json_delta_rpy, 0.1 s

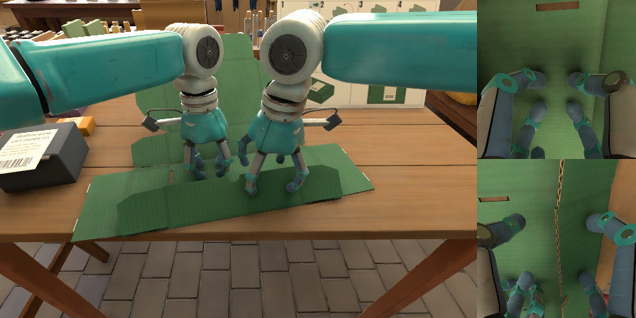R 451 -52 39, 3 7 -100, -81 59 2, 81, tips 0 -48 123, 46 0 123, 0 47 123, -47 0 123. L 489 57 16, -11 -5 -99, 59 80 -10, 35, tips 0 24 121, 23 0 123, 0 -24 123, -24 0 122. Base. Head 0 42. Camera 158 0 335, 75 0 -67, 0 -100 0

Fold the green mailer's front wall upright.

{"right": {"position": {"x": 4.0, "y": 0.2, "z": -2.1}, "rotation": {"roll": 0.2, "pitch": -0.4, "yaw": 0.9}, "index": {"index_x": 0.9, "index_y": 0.0, "index_z": 0.2}}, "left": {"grip": 0.00, "thumb": {"thumb_x": 0.0, "thumb_y": -4.3, "thumb_z": -2.3}, "index": {"index_x": -5.2, "index_y": 0.0, "index_z": -3.8}, "middle": {"middle_x": 0.0, "middle_y": 5.5, "middle_z": -3.3}, "ring": {"ring_x": 5.7, "ring_y": 0.0, "ring_z": -3.8}}}
